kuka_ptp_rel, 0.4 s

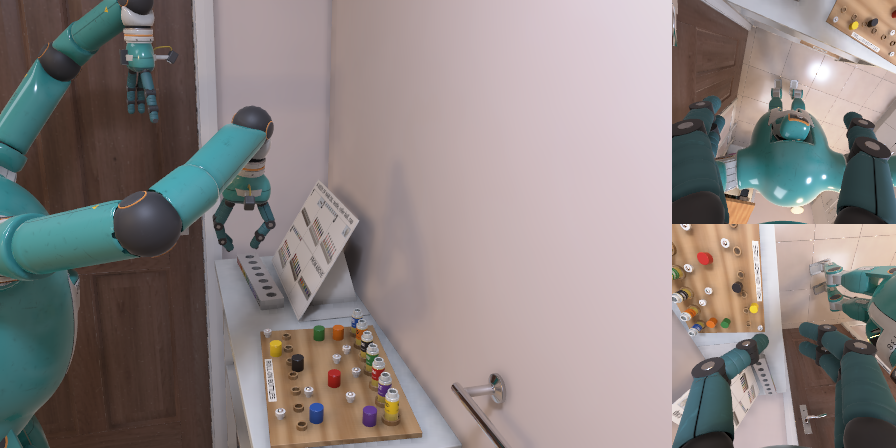R joints 97 82 -61 95 -62 103 59, 421 -296 317, -3 18 -98, -95 28 9, 32, tips 0 -25 146, 12 24 147, -12 24 147. L joints 147 44 -85 69 -42 114 -25, 339 41 529, 0 0 -100, 0 -100 0, 126, tips 0 75 145, 12 -74 147, -12 -74 147. Torso joints 487. Base. Camera -10 -1324 723, 51 80 -32, 85 -53 3

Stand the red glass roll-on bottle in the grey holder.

R: PTP_REL {A1 7.91, A2 -3.92, A3 -8.32, A4 -0.34, A5 -2.35, A6 2.46, A7 -3.38}
R: GRIP(32.8)
L: PTP_REL {A1 0.44, A2 0.08, A3 0.11, A4 0.03, A5 0.04, A6 0.16, A7 0.20}
SET_torso({t1 -1.2})
